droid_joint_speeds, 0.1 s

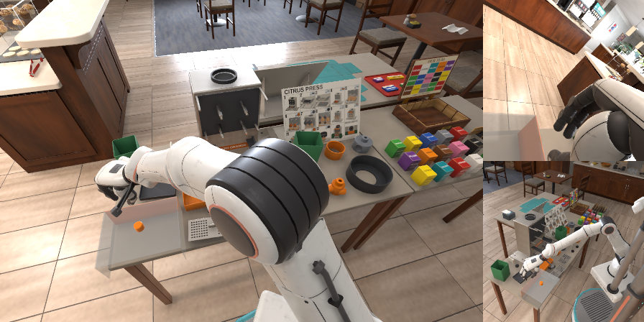R joints -67 32 96 63 15 -86, 285 705 172, 7 18 -98, 5 98 18, 31, tips 22 40 176, 34 93 178, 9 92 178, -14 57 94, -30 55 84. Torso joints 501. Base. Camera 15 186 827, 63 23 -74, 34 -94 0

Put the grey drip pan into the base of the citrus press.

[0.00, 0.40, -0.31, 0.06, -0.61, 1.04, 0.82, -0.020, -0.103, 0.023, 0.010, 0.048, 0.020, -0.010, 0.051, 0.013, -0.010, -0.004, 0.034, 0.001, -0.010, 0.043, 0.000, 0.000, 0.000, 0.00]
